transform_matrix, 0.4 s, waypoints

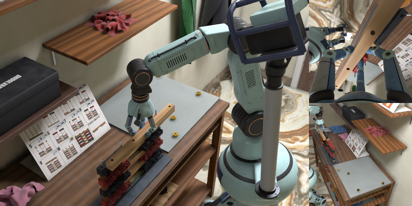R 381 167 361, 0 1 -100, 89 -46 0, 30, tips 0 -27 146, 19 11 145, -18 11 145. Base. Camera 183 1177 1289, 12 -78 -61, -99 -14 -1
matrix: 0.456 0.890 0.001 0.381 0.890 -0.456 0.009 0.167 0.008 -0.003 -1.000 0.361; gripper: 0.030; thumb: 0.000 -0.027 0.146; index: 0.019 0.011 0.145; middle: -0.018 0.011 0.145
base: 0.000 0.000 0.000

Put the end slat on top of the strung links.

matrix: 0.455 0.890 0.007 0.443 0.890 -0.455 0.019 0.102 0.020 -0.003 -1.000 0.329; gripper: 0.015; thumb: 0.000 -0.017 0.143; index: 0.018 0.005 0.144; middle: -0.018 0.005 0.144
